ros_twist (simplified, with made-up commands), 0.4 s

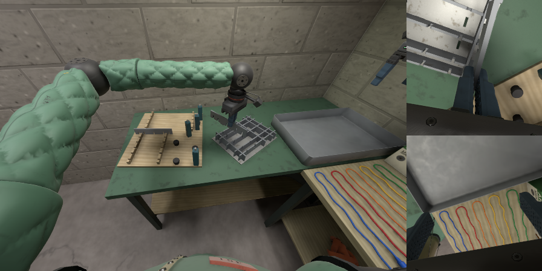R 624 -714 350, 0 0 -100, 0 -100 0, 110. L 628 -150 168, -1 1 -100, -67 74 1, 5. Base. Head -2 43. Camera 144 -9 562, 72 -2 -69, -3 -100 0

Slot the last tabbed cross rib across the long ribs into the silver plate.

right_twist: {linear: {x: 0.000, y: 0.000, z: 0.000}, angular: {x: 0.00, y: 0.00, z: 0.00}}
right_gripper: {position: 0.110}
left_twist: {linear: {x: -0.014, y: -0.080, z: -0.089}, angular: {x: -0.01, y: 0.00, z: -0.19}}
left_gripper: {position: 0.000}
cmd_vel: {linear: {x: 0.000, y: 0.000}, angular: {z: 0.000}}
head: {pan: 0.00, tilt: 0.00}
